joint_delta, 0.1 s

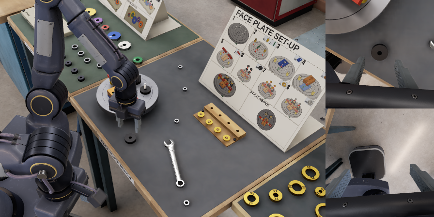R joints -5 8 16 86 -21 94 21, 399 -199 310, 0 0 -100, 0 -100 0, 110. L joints 18 3 8 131 -29 46 96, 299 282 71, 0 0 -100, 100 -7 0, 55. Torso joints 508. Base. Camera 728 -518 1046, -25 66 -70, 94 35 -1

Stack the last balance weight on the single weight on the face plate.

R500499500500500500500500 L502518495509484473514500
